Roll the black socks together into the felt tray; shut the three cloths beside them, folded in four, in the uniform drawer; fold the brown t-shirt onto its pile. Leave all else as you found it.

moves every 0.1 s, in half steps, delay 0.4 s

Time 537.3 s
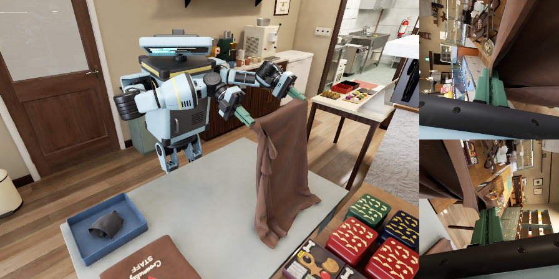C531 R535587421558537428523407471002e429581448 L597588475560537429476593528002e587599579

R467554536509492509500e470516494 L469554538510498507500
R469546536507492509500e472512496 L469546536508500507500
R469550538509494509500e474516496 L469550538509500509500
R467546538510494507500e472516498 L467546538509500509500
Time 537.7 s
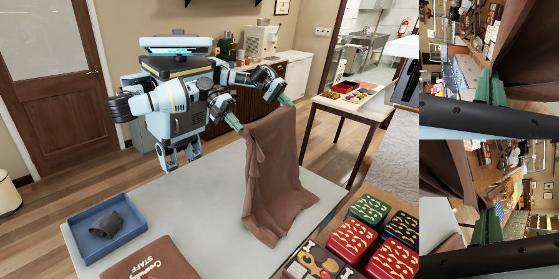C531 R527598430559545433530411467002e422583446 L590599483558545432471589534002e589603584

R467548538510492507500e472514498 L467550538509500509500
R467552540507490509500 L467552540510500507500
R465556541507490511500 L465556541510500507500
R463556543507490511500 L465554543509500509500
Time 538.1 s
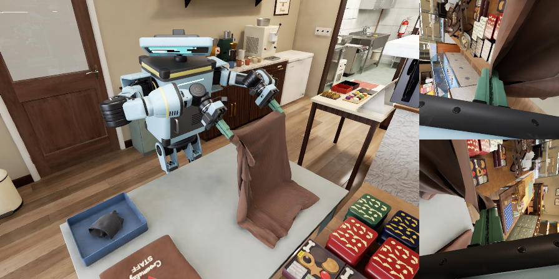C531 R520609438560553440537415463002e416587445 L582610492555552435466585540002e590607588

R461558545509490511500 L462558545511500509500
R461558545509490511500e474514502 L461560545511500509500
R463558543507490511500e476512502 L463556543511500509500
R465554539507490511500 L465552539509500509500
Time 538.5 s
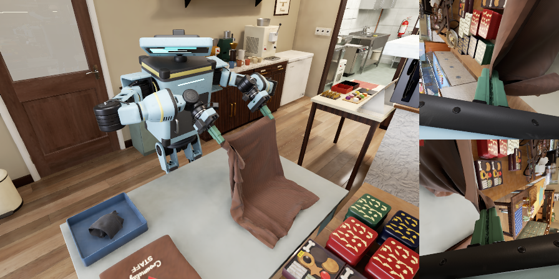C531 R513621447561560447545420461002e410591445 L575622500552559439461580545002e590612592

R469548536507490509500 L469548536510500507500
R474538528506492506500 L476538530508500507500
R480528523504494506500 L482528523
R489516513 L489516513504500502500
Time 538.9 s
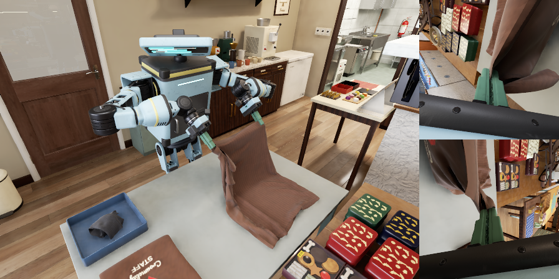C531 R503635458559568457555427460002e403596445 L566636511547568444456573552002e590618597

hold
R500500498502500500500
hold
hold
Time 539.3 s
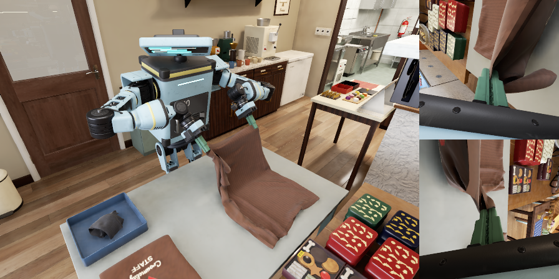C531 R499641463558572461560430461002e400599446 L561642516545571447454570554002e589621599

L500500500
hold
R502500498 L502500498
R502500496 L502500496 B498500500
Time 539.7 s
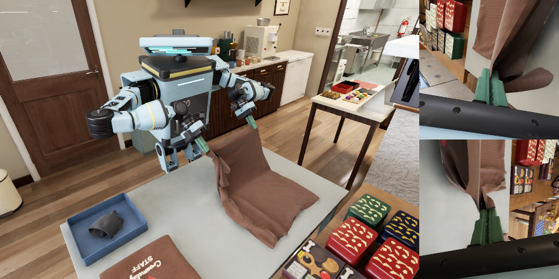C531 R499642463558572462560431460002e400599446 L561642516545572447453569555002e589621599

R504500494 L504500494 B496500500
R504498494 L506500494 B495500500
R507498492 L509498491 B494500500
R511500489 L511500487 B492500500
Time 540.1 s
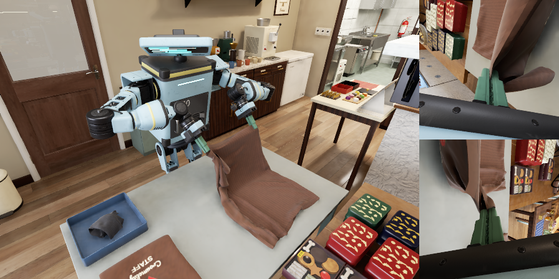C531 R499641463558572462560431460002e400599446 L562642516545572447453569555002e589621599

R513500485 L511500485 B490500500
R513500485e508492499 L513500485 B489500501
R513500483 L513498483 B489500501
R515500481 L515500481 B488500500
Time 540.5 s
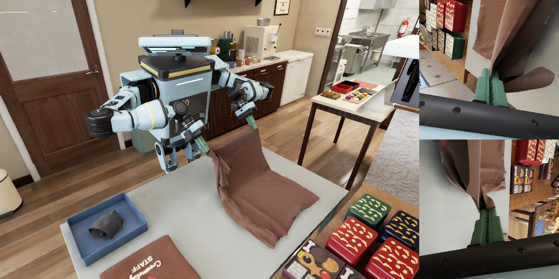C531 R499641463558572462560431460002e399599447 L562642516545572447453569555002e588621600

R518500477 L518500477 B486500500
R518500477 L518500477 B485500500
R518498479 L518498479 B485500500
R518498477 L520498477e500490494 B485500500
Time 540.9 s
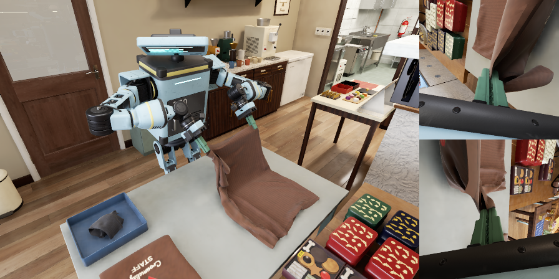C531 R499641463558572462560431460002e398598450 L562642516545572447453569555002e585621603

R520500473 L522500474 B484500501
R522500474 L522500474 B484500501
R520500477 L520502475 B484500501
R520498475 L520500475 B484500500
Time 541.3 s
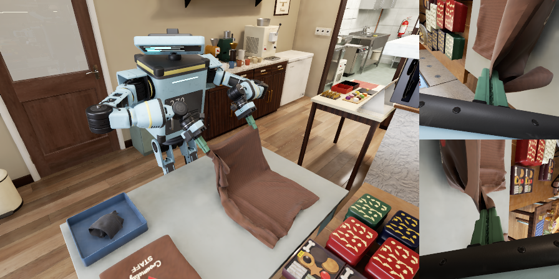C531 R499641463558572462560431460002e395598456 L561642516545572447453569555002e579620607

R520500475500502500500e514494499 L520500475 B483500500
R520500475e516494499 L520500475 B484500500
R518500477e514496499 L520500477 B485500500
R518502477 L520500477 B485500500
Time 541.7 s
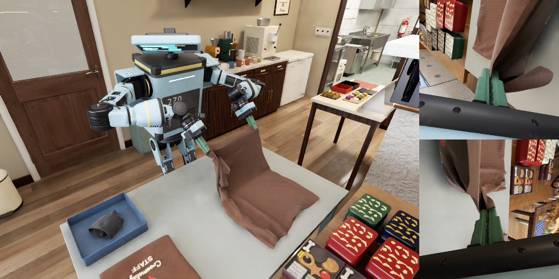C531 R500641462558572462560431461002e394599461 L562642516545572448453569555002e574619610

R518500477 L518500477 B486500501
R516498479 L515498481 B487500501
R515500481 L515500481 B488500500
R515500483 L515500483 B489500500
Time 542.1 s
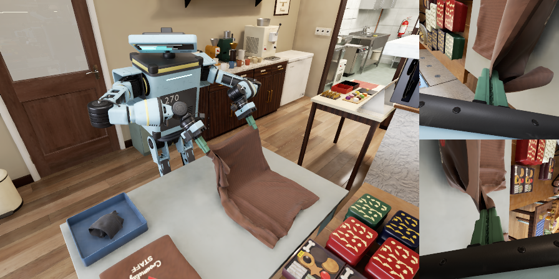C531 R499642462558572462560431460002e392598466 L562642516545572448453569555002e569619613

R511500487 L513500485 B491500500
R509500487 L511500487 B492500500
R509500489 L509500489 B493500500
R507500490 L507500492 B494500501
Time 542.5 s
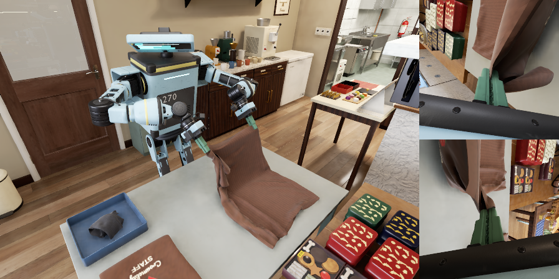C531 R499641462558572462560431460002e392598470 L562642516545572448453569555002e565619615

R504500494 L504500494 B496500500
R504500496 L504500496
B499500500
hold
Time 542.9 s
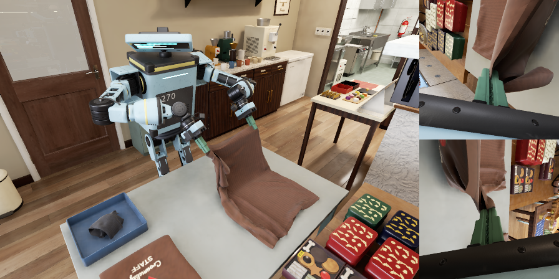C531 R499641462558572462560431460002e391598472 L561642516545572447453569555002e563619615

hold
hold
hold
hold
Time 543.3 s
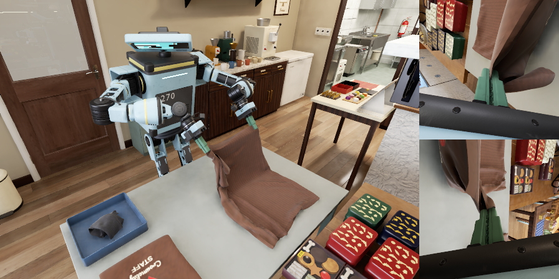C531 R500642462558572462560431460002e391598473 L562642516545572448453569555002e562618616

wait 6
R489514513500498500500 L489514513
R476530526502496502500 L476530526502500502500
R467542538502494504500 L467542538504500502500
R463548543502494504500 L462548545504500502500
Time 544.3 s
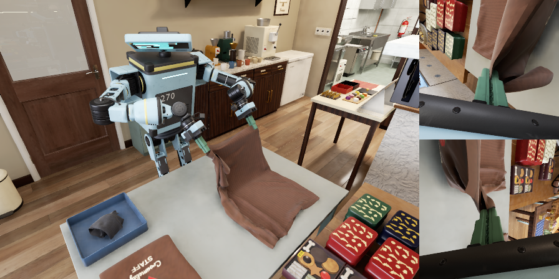C531 R499641462558572462560431460002e391598473 L562642516545572448453569555002e562618616

R458556549502492504500e470520502 L458554549504500504500
R456558551502492504500e470518504 L458556551504500504500
R456556549504492504500 L458558551506500504500
R458556547504492506500 L458558549
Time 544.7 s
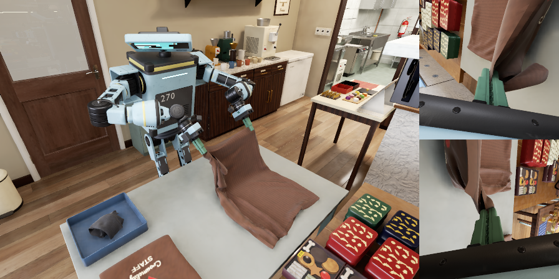C531 R494648469558573464562432462002e386603473 L556649522545573449452568556002e562623621

R461558545504492506500 L461558545506500504500
R465554543502490506500 L465554541506500504500
R465554539502490506500e484518505 L467554542506500504500
R465554539504490506500e486516505 L465554541506500504500
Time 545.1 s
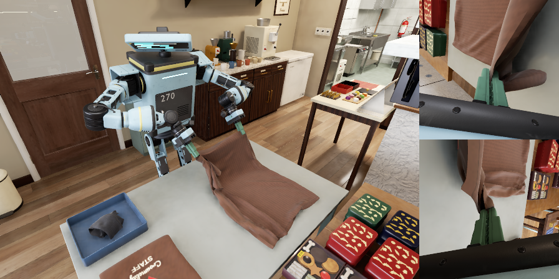C531 R486659478558575468566434464002e381606474 L548660532543576450451565557002e561627626

R467554540504490506500e486520505 L465554539504500504500
R467554538502490506500 L467554538504500504500
R467554538502490504500e481536513 L469552538506500504500
R467552536502492504500e479542514 L469550536506500502500
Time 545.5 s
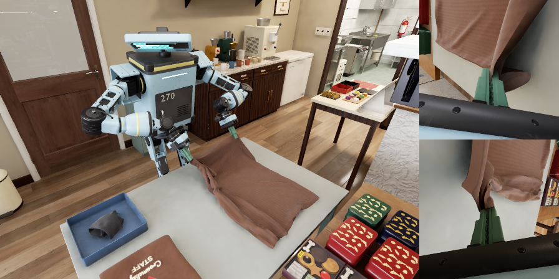C531 R477673489556579474572438468002e376612476 L539674543540579453449561560002e559635633

R467550536502496504500e481546517 L467552536506500502500
R469550536502500506500e483546519 L467550536504500504500
R469548536502500506500e482546523 L469548536504500504500
R471548536502500506500e480548527 L471548536504500504500
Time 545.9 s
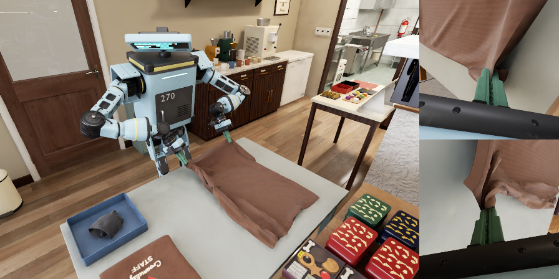C531 R470684496555581479576441472002e373617477 L533685550538581456447558562002e557639636

R474544530502500504500e480544525 L474544532504500504500
R480536525e482536521 L480536525
R486530521502498500500e476548532 L485532517
R491524515e462564553 L489524511
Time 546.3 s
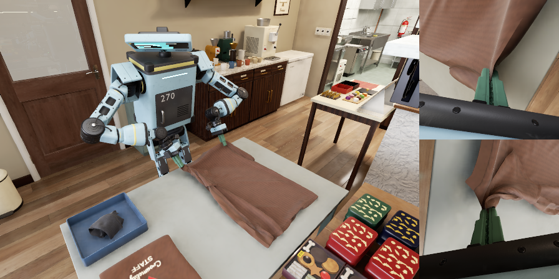C531 R463695504552583481579445473002e369627481 L526696558536583458446555563002e554644640

R493518510e457572569 L491518509502500500500
R492516505e460568575 L493514508
R492512501498502502500e474544550
R496504498e493516519
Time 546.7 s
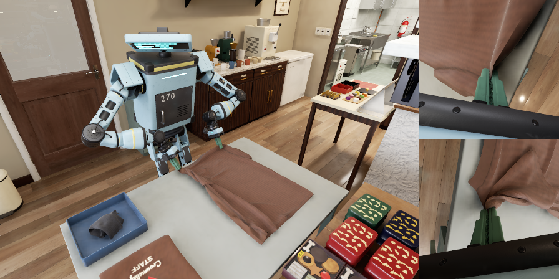C531 R459703510550585483580447472002e364638488 L521704563535585459445553564002e552648644

L500500500
L500502500
hold
R500500502
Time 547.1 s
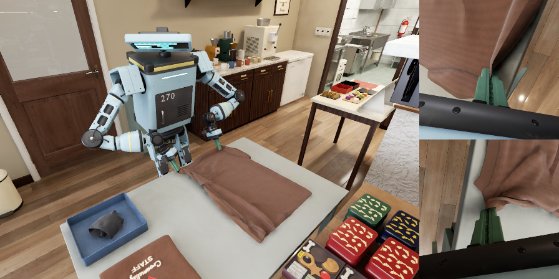C531 R457707511550585482580447472002e356651501 L520708565535585460445553564002e551649644

hold
hold
R500500500502500500514 L500500500500500500514
R500500500502500500507 L500500500500500500506
hold
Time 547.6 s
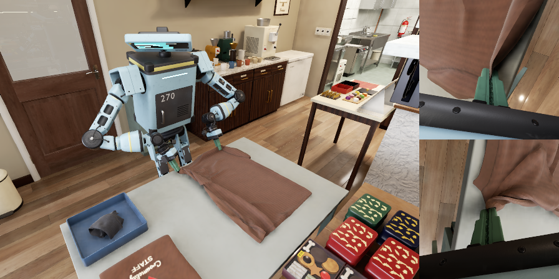C531 R457707511550585482580447472002e356651501 L520708565535585460445553564002e550649644

L500498500
hold
hold
hold
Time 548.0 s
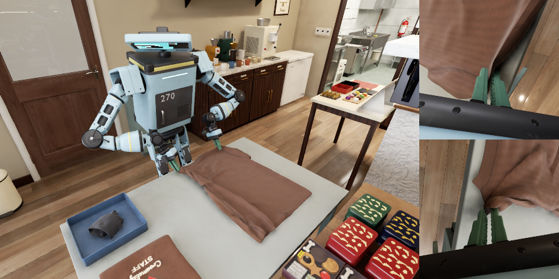C531 R457707511550585483580447472008e356651501 L520708565535585460445553564007e550649644

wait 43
R500500500500500500508 L500500500500500500509
hold
hold
hold
R500498500500500500508 L500500500500500500508
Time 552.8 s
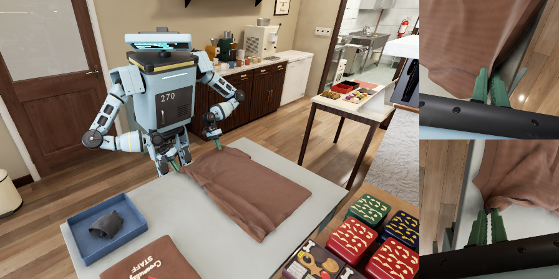C531 R457707511550585483580447472012e356651501 L520708565535585460445553565014e551649644

L500498500
R500496500 L500496500
R498490502 L498490504
R494484504500500500504 L496484506500500500504
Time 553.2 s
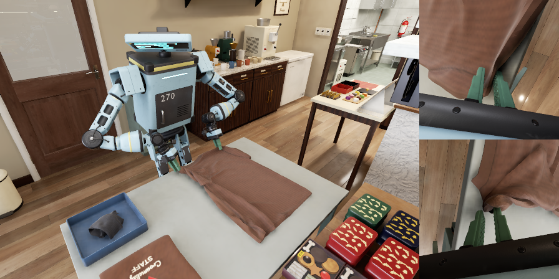C531 R457707511550585483580447472023e356651501 L520708565535585460445553565023e551649644

R490474505 L493474510
R486466505 L489466511e508490499
R486462505 L491464509
R490464501 L495464508
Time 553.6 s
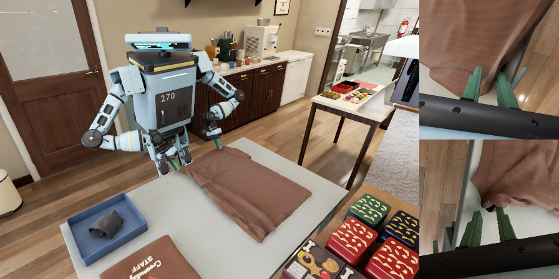C531 R457705511550585483580447472028e356650501 L519706565535585460445553565028e551649644

R494466494500500502500 L500462502502498500500
R499466486502502504500 L506464498502494502500
R502466478503504508500 L512464495504490506500
R504468472505504512500 L519462491507488509500
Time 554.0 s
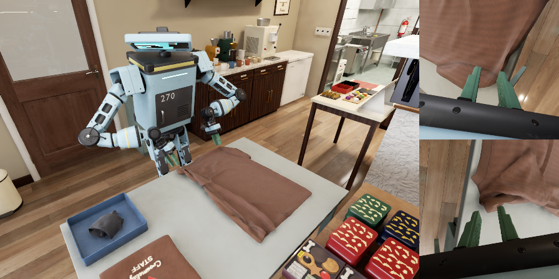C531 R454697512550585482580447472028e353647499 L517698568534585460445553564028e552646644

R506468468505504512500e528484474 L523462488509486509500
R506470468505506512500e530484474 L523464488511484509500
R506472468505506512500 L521466488511482511500
R506474472505504512500 L517468487509480511500
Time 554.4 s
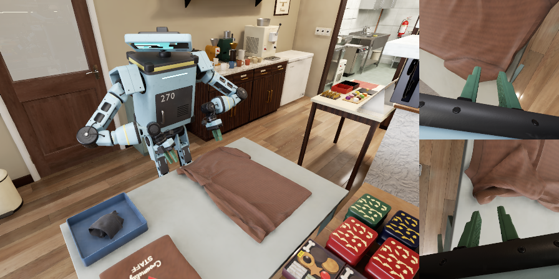C531 R454690509546587483582451469028e354644497 L519690567534587464440549563028e554645643

R506478476503506510500 L515470487505480510500
R506480478502506506500 L513470485501478510500
R506480478502506504500 L513470485499474510500e506488478
R504480478504506504500 L513470483499472510500e510478477
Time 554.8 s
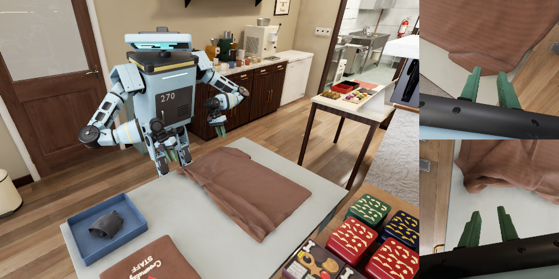C531 R455684502536592485585461464028e360641492 L524682564531592475428540558028e556641638

R503480480504506506500 L513470481497470510500e512472477
R505482480502506506500 L513470481497468512500e514468479
R505484480502508504500 L513472483499468512500e516462479
R505484480504506504500 L513472481499468512500e518454479
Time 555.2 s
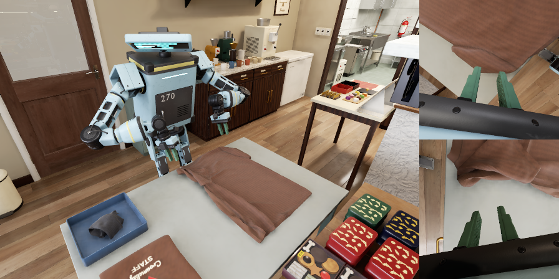C531 R456679497531594486585466459028e365640488 L527675561527595482415532541028e558638631

R503484480504506504500 L513472481497466514500e517452483
R503484480502506504500 L513474481497464514500e511464487
R505484482502506504500 L513474481499466514500e505480486
R505486484502504504500 L511474481499468514500e503480486
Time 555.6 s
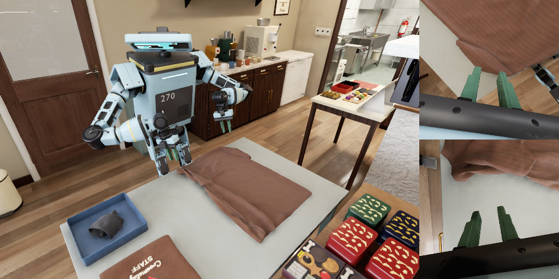C531 R457675492526596486584471454028e369638487 L530668556522597486405524518028e561629627

R503488484502504504500 L509478483499468512500e507474490
R503486484502504504500 L509476483497470510500e505478490
R503490486502504504500 L509480485497472510500
R503490486502504504500 L509482485497472510500
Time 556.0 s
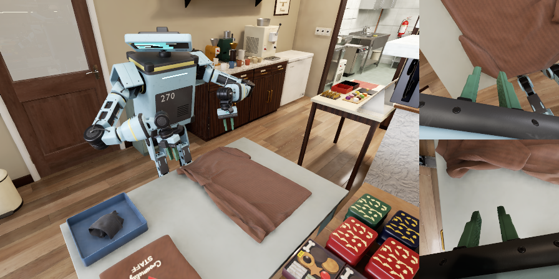C531 R458672489523596487583474450028e371637485 L532663553515598489401515495028e562624624

R503490488502504502500 L509482487499476510500
R503492490502504502500 L507486488499480508500
R503494492 L505488490500484506500
R502494494500502502500 L505490492498488504500
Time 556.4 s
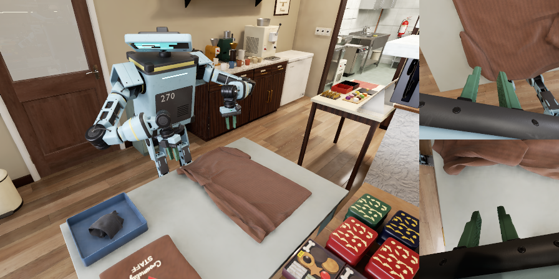C531 R459669485519597488582477448028e374636484 L534658549510599490404507472028e563621622

R500496496 L502494496500492502500
hold
L500500500
hold
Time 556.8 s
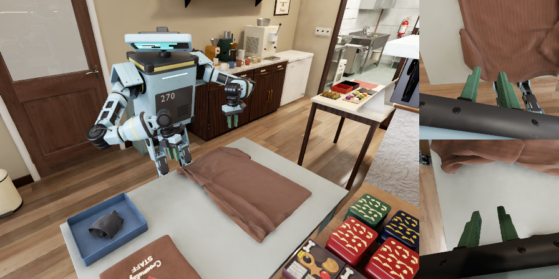C531 R459667483517598488581479445028e376635483 L536655547505599490409501458028e563620620

hold
R502500502
R506500506502498498500
R509502511506496494500
R515502517509494493500e498498500
R518500521511492491500e500496498
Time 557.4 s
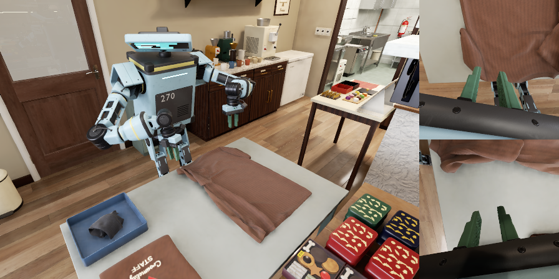C531 R459667483517598488581479445028e376635483 L536655547505599491410501457028e563620620

R524498528513490489500e502500500
R530498534515488487500e504502500
R533494541517488483500e504502500
R537490547522486480500e502504502
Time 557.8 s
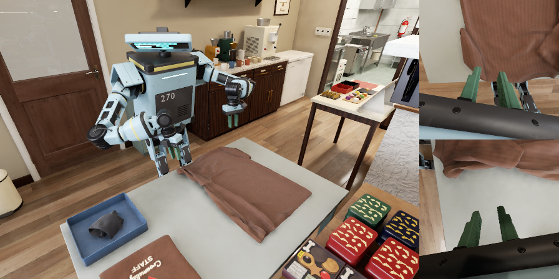C531 R462667486522597493582478447028e376635483 L536655547505599491410501457028e563620620

R540484551524486478500e502504502
R542478553526486476500e502502500
R544474559528486472500e502502500
R546464560530488470500e502504502
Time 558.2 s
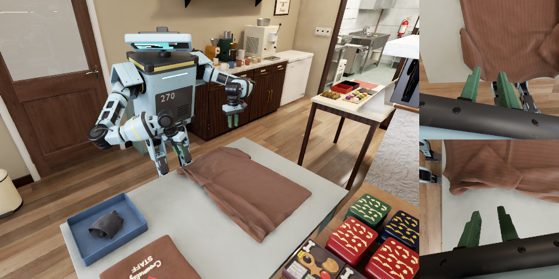C531 R469666494532594508584475452028e377636483 L536655547505599491410501457028e563620620

R546454560532490468500e504504502
R548446558535492467500e504504502
R546440554537496465500e504506502
R547430546537498463500e504504502
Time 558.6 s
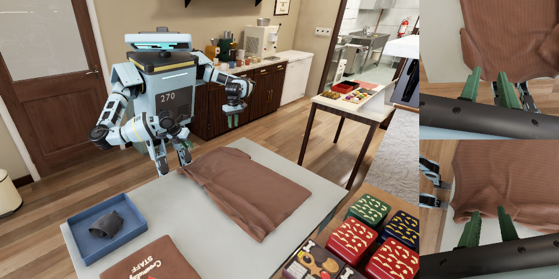C531 R478661507547583530584468455028e378636483 L536655547505599491410501457028e563620620

R545424538539502463500e504506502
R544414525541506463500e504506502
R541414511543512463500e504506502
R540412497543516465500e504506502
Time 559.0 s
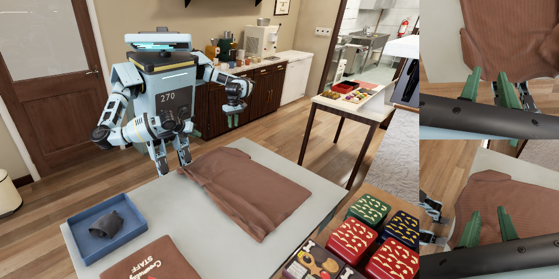C531 R489649519564557551577460450028e379637484 L536655547505599491410501457028e563620620

R540414481543522467500e506508502
R539418465544526471500e506508504
R536430451544530475500e506508504
R533440436544536479500e508506503
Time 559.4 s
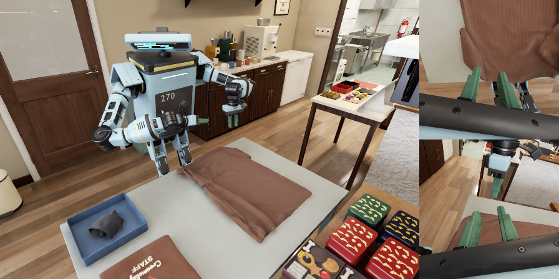C531 R498630523578520559561459433028e381638484 L536655547505599491410501457028e563620620

R534458426545538487500e510508503
R532474418547538493500
R530490416546540499500e516504501
R530516418548540508500e518500499
